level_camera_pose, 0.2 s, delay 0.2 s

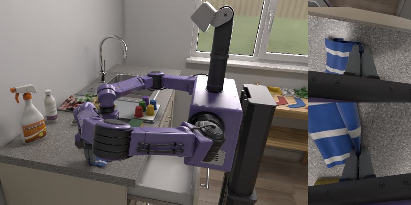R -192 630 1018, 2 100 0, -97 2 23, 8. L -230 630 816, 2 100 0, -97 2 23, 7. Base. Camera 1555, 2 41 91, 100 -4 0
R452658504502600500403502523008 L442658454502600500403502523007 B500500500

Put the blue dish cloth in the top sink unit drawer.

R455653504508600499403508522006 L444653453508600498403508523005
